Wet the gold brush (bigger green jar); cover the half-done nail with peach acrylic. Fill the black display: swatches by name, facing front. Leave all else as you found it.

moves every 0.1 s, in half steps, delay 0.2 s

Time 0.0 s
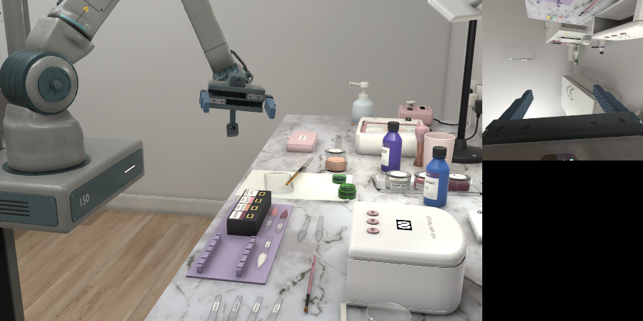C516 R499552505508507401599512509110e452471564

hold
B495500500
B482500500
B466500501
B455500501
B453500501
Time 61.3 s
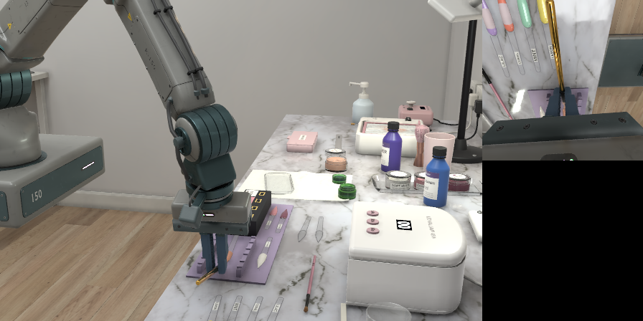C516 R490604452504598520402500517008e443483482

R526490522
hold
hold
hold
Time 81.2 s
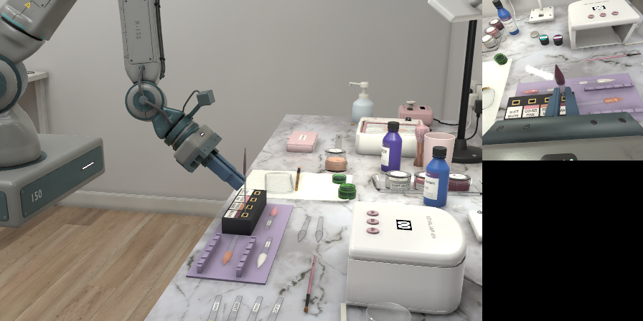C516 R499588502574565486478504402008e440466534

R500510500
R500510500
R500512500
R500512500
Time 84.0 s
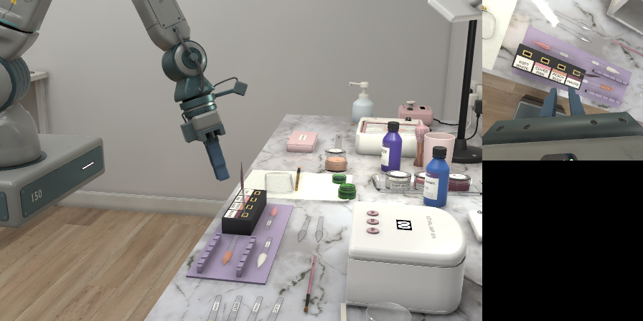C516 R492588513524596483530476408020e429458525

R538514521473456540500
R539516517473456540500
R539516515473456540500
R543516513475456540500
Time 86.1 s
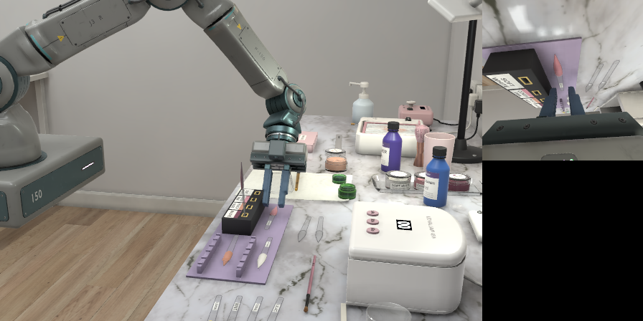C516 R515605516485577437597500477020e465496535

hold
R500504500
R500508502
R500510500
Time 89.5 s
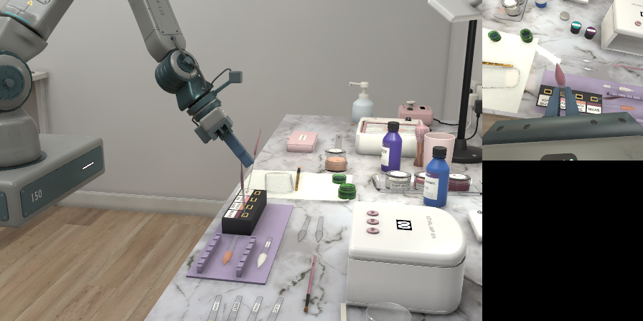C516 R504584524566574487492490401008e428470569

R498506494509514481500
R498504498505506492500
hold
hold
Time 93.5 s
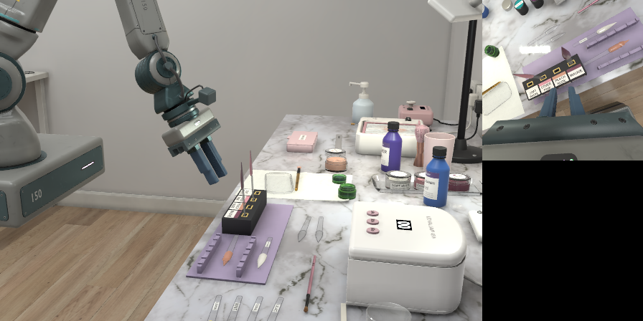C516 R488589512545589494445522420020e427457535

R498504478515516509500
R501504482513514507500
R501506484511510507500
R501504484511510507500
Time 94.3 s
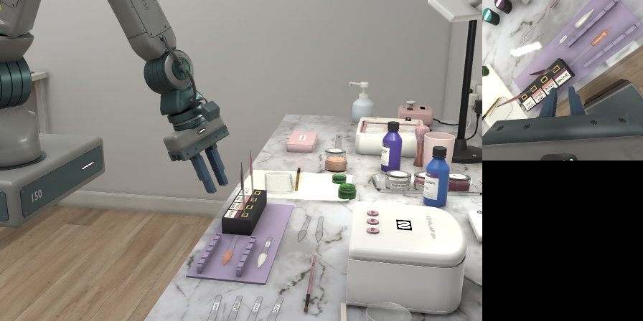C516 R488590504534594502428528436020e423459497

R502506478515516511500
R509512459527530518500e481554385
R516516441540542523500e480576367
R521518438544544527500
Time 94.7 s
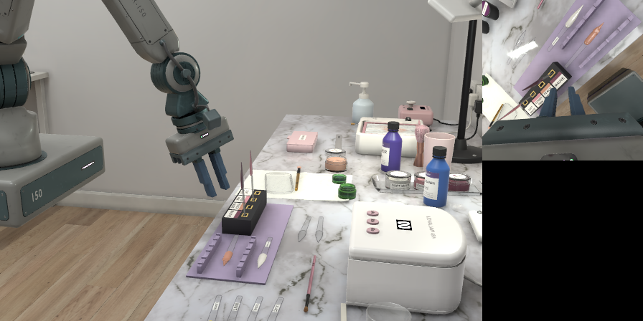C516 R489591499527596510417528451020e420466479

R527520438544544527500
R536522439542546527500
R542524441540544527500
R550528446540542525500
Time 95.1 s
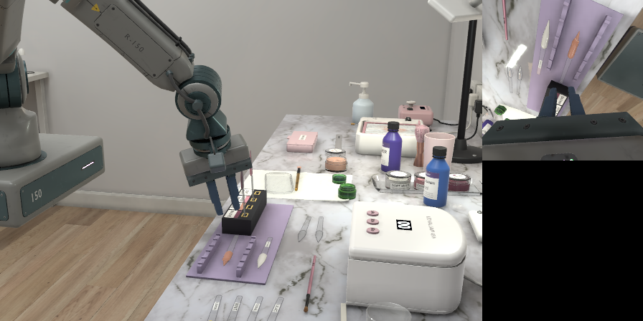C516 R495595485515593534402519491020e418486456

R553528454534538522500
R546524468525528516500e526574478
R535516483515516509500e519552489
R518508493506508504500
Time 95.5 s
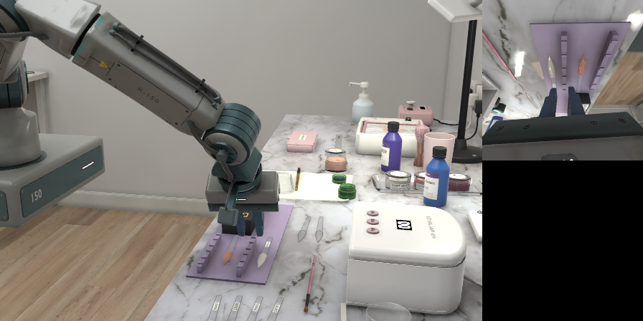C516 R506601476512584553402501520020e424505448

hold
hold
hold
R505502512498498498500
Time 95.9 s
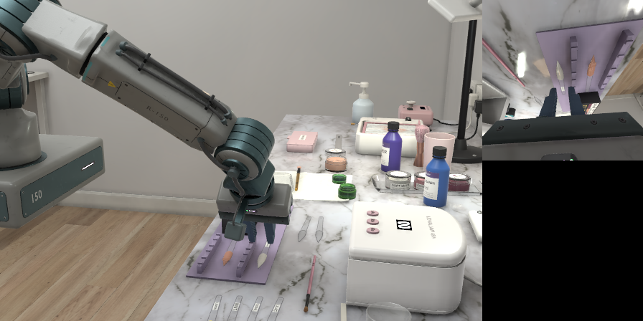C516 R508602475513582556403499524020e426508447

R512506523496496498500
R510516525496496498500
R505524520
R503524514
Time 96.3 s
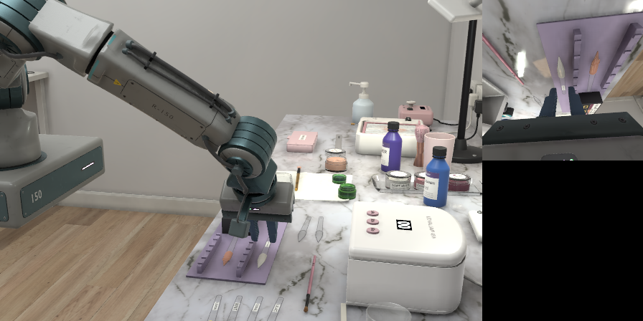C516 R510604478512583554402500522020e428508449

R503520512
R501514508
hold
R500506500
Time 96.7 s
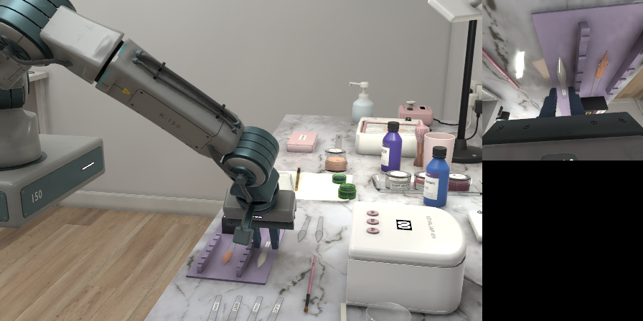C516 R510608481512583554402500522020e430510449

R500510500
hold
hold
R500506500500500500480
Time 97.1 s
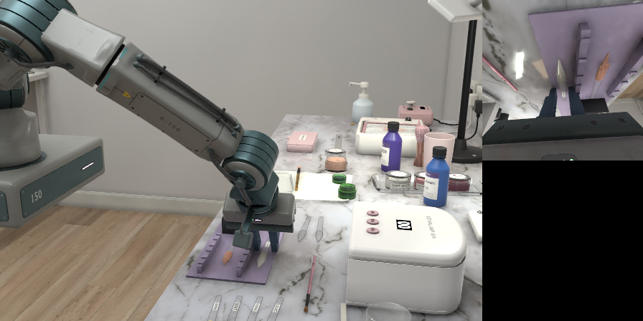C516 R510609481512583554402501522020e430511449

hold
hold
hold
hold
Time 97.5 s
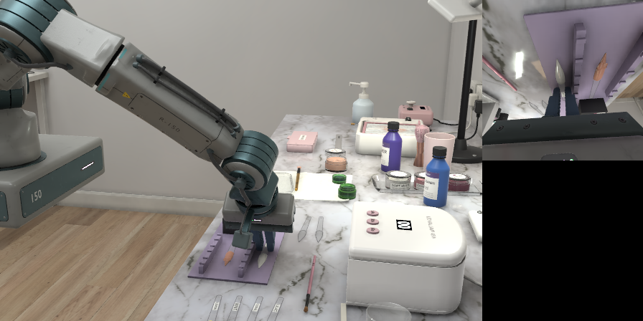C516 R510609481512583554402500522008e430511449

hold
R498480498
R488454499496498498500
R456430501487490491500e450424504
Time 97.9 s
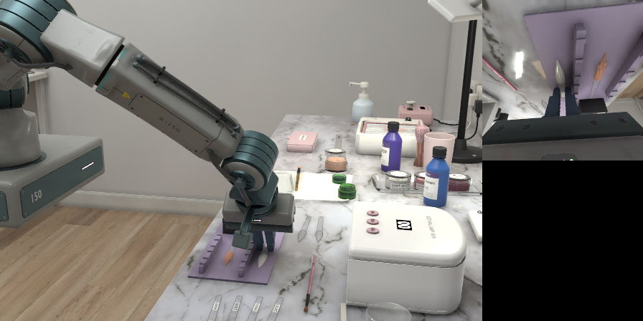C516 R510607481512583554402500522008e430510449

R424422506477480486500e425398512
R417418516466472478500
R426420532460466475500
R445428544458462475500
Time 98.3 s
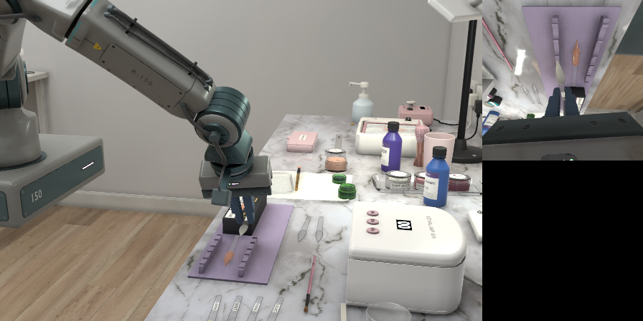C516 R497591482516590542401514508008e416488453

R464440549458462475500
R480450554456462473500
R490454559456462471500
R501462562456464473500
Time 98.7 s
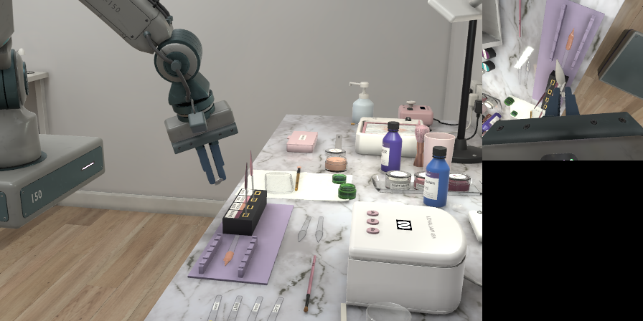C516 R488578492527595517409530473008e407464473

R506470560458466475500e502442632
R507480546470474480500e501464598
R506490528483484487500e503482564
R507496518487490491500e506490548
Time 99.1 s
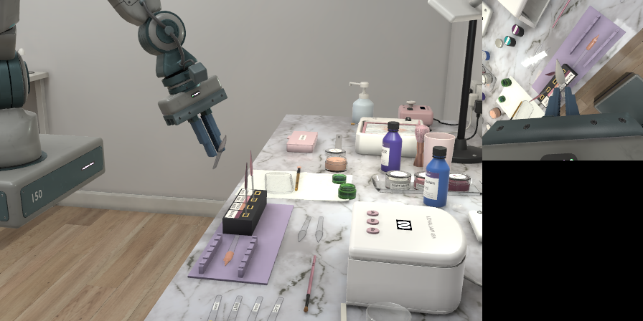C516 R488571505542591498425533443008e406452500

R507496518487490493500e506492548
R505494518487490493500e504492552
R505494518487490493500e503492546
R507494519487490491500e503494536
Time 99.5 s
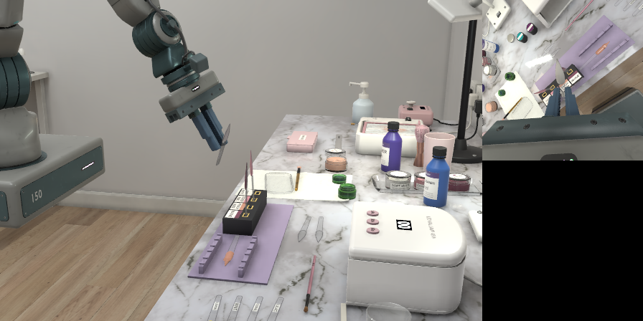C516 R490570508548588493432532434008e407450511

R510498523485488489500e505500516
R514500529481484487500e512504495
R517500533479482486500
R519500535479480486500
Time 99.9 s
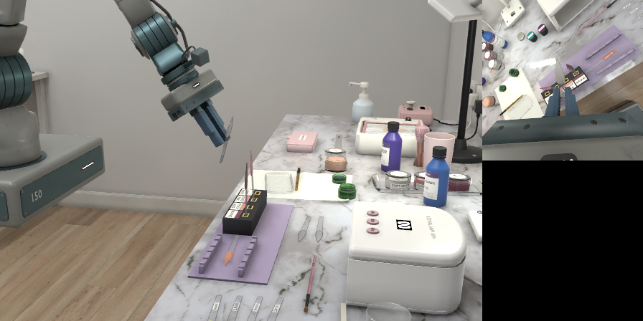C516 R492570514555583488441528424008e409450515

R528510546470476480500
R539524559462468475500
R547544561460466473500
R548560555464468475500
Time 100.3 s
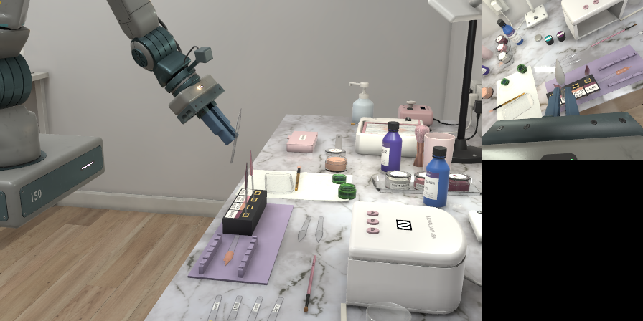C516 R497572524569570483461516410008e420454512

R539560539473476482500
R526550520483486487500e579562508
R511528507491494493500e543536507
hold
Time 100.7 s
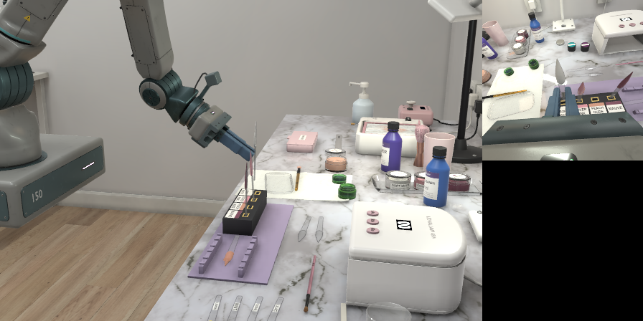C516 R506584532581556483479501402008e444470511

R500500498
hold
hold
hold
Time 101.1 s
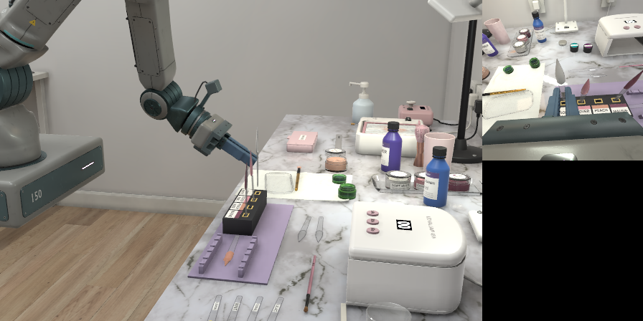C516 R506586533582555483480500402008e446472511

hold
R502498498
hold
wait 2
R500502500
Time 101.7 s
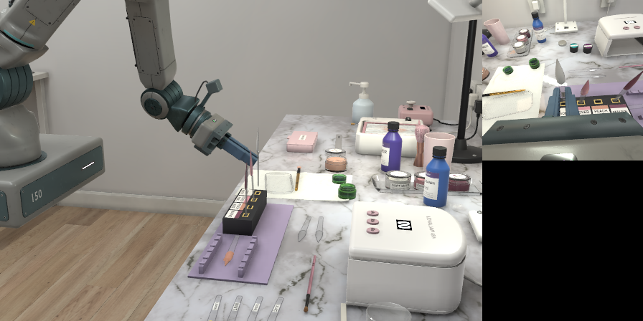C516 R506585532582555483480500402008e446472511

R500506500502500502500e505506490
R500510500e509512481
R500512500502500502500e508516477
R500512500502500502500e509514481
R500510500
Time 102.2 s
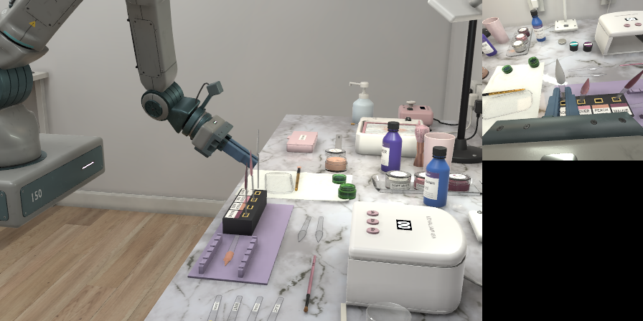C516 R507587532581556484480501402008e447474508

R500510500502500500500
R498512500
R500510500
R500510500
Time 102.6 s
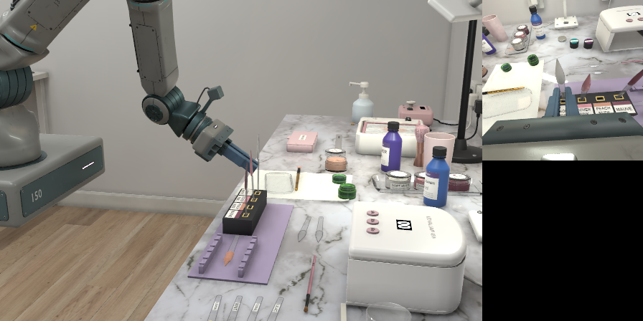C516 R506590532581557484480502402008e449476506

R500512500
R500512500
R500510500
R500510500
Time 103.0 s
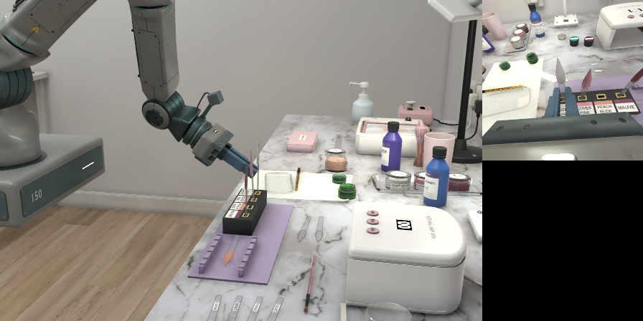C516 R506592532581557484480502402008e451479506

R500510500
R500512500
R500510500
hold
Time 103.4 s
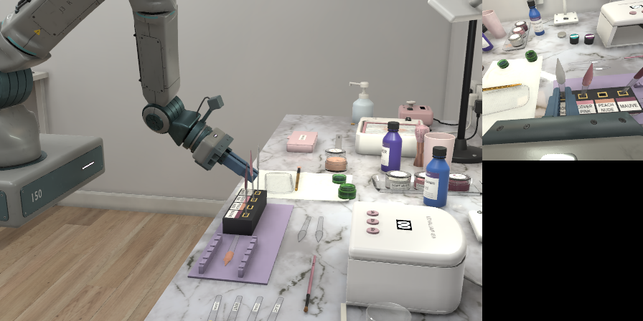C516 R506594532581557484480502402008e453481506

hold
R500502500500500500512
hold
hold
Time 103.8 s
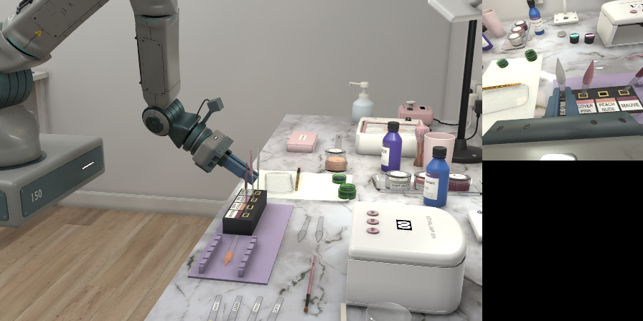C516 R506595532581556484480502402010e454482506

hold
R492496501500500504500
R476492504501500508500e485486485
R462484505505502514500e468472476
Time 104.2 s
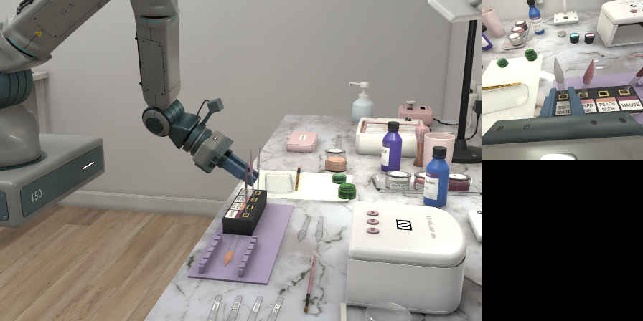C516 R506595532580557484480502402020e453481506

R456470497512506523500e441442482
R457466483520514529500e419424486
R467476458530524530500
R477492440538532531500
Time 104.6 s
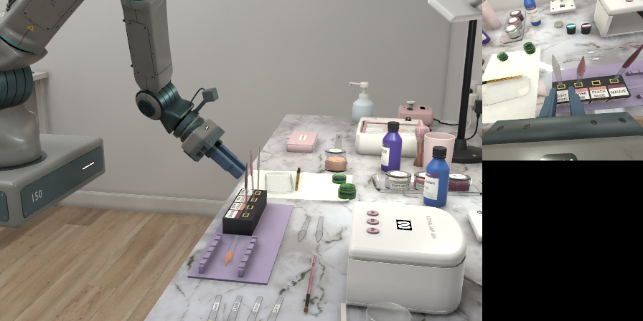C516 R497590532570570486474507404020e442470502

R481502431542536531500
R481504437540534529500
R486504451530526522500
R489506465523520516500
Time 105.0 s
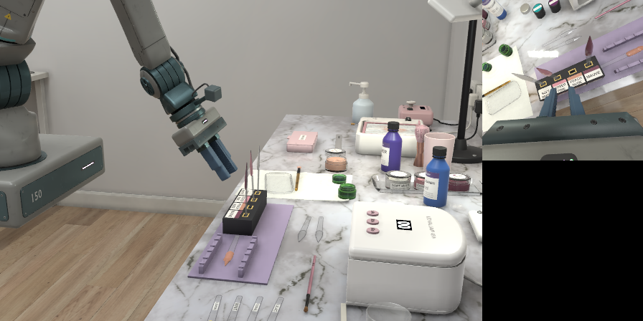C516 R492589518549587494447524419020e427462495

R488510469521518516500
R492506469519516515500
R496502474515514511500e498498502
R497502480513512509500
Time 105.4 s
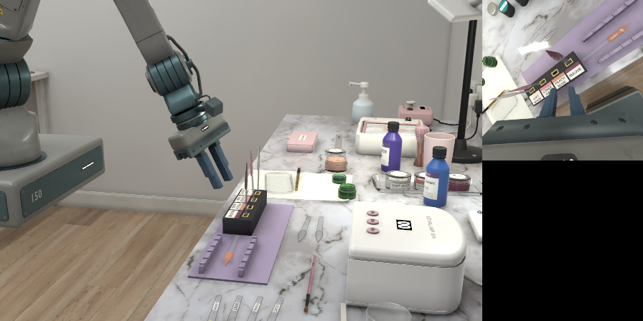C516 R490590511538592503434530431020e425460499

R490506477513512511500
R492504479513510509500
R495504484513510509500e483526437
R495504482513512509500e484524447
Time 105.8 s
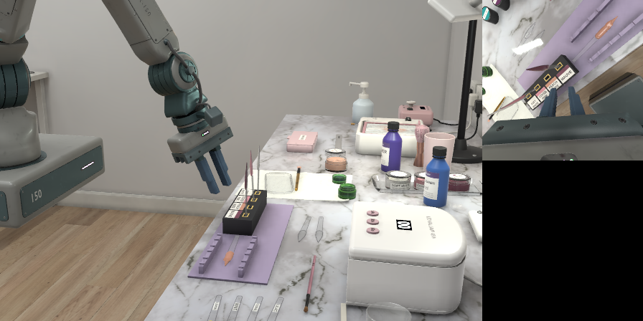C516 R489591506533594508426531441020e422464484

R494506472519516513500e479536429
R490512453530526522500e466564392
R489514439540534527500e459588375
R491516436544536529500e457596385
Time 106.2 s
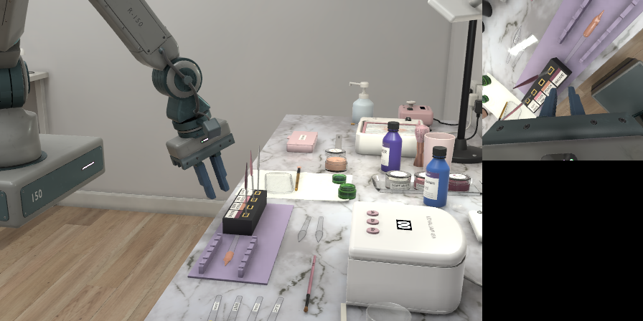C516 R488592500524595519415530456020e417473468

R498518440542536531500e467596408
R504520442542538531500
R512520445542536529500
R518522450538534527500
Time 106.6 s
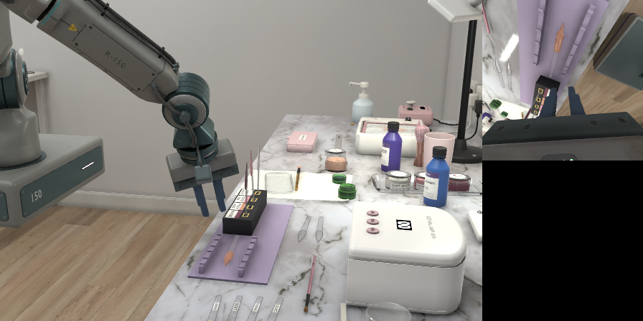C516 R487596486512589544402518490020e410494447

R525522460532528524500
R526518472523520516500
R521514484513512509500
R510506495504506504500
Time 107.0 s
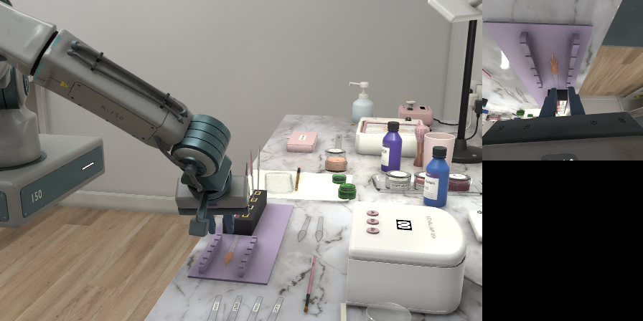C516 R492600477509577563401500513020e412509440

hold
hold
hold
hold
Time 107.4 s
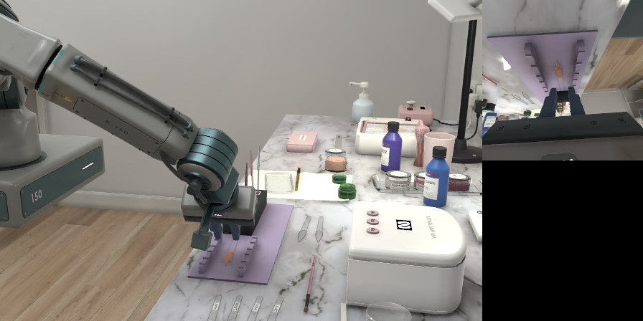C516 R493601477509576564401498516020e413511440

hold
hold
R500500502
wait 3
R505514514
R510526527500502498500e512520497
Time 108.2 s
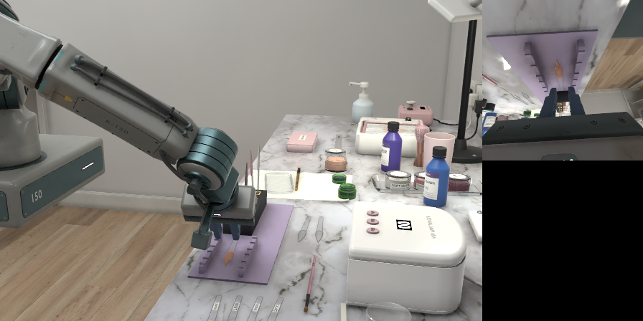C516 R493601477509576564401498516020e413511440

R510532531
R506528524
R503522514
R500516506
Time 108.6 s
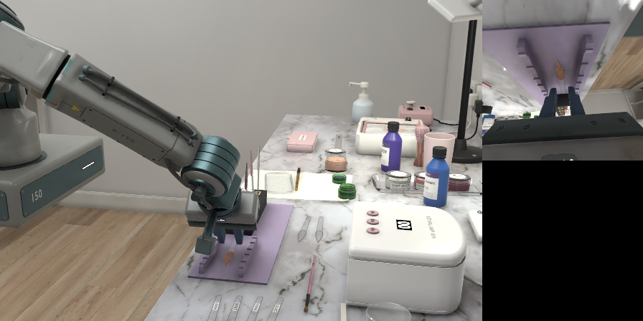C516 R495606482510576564401499517020e416515440

R500508500
hold
R500506500500500500480
hold
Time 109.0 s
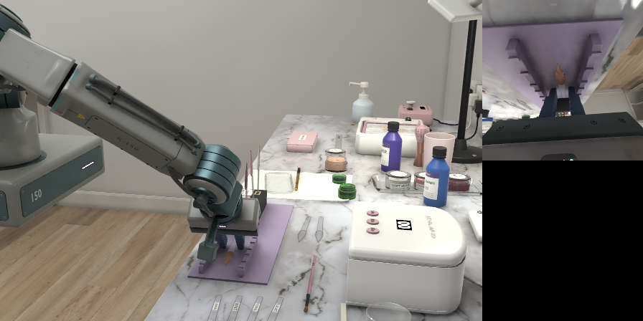C516 R495608483510576564401499517020e416516440

hold
hold
hold
hold
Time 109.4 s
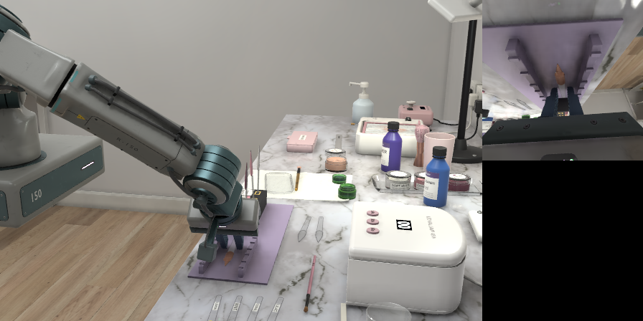C516 R495608483510576564401499517009e416516440

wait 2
R498480502
R492454505494496496500
R477436518479484486500
R464438531466472476500e470398532
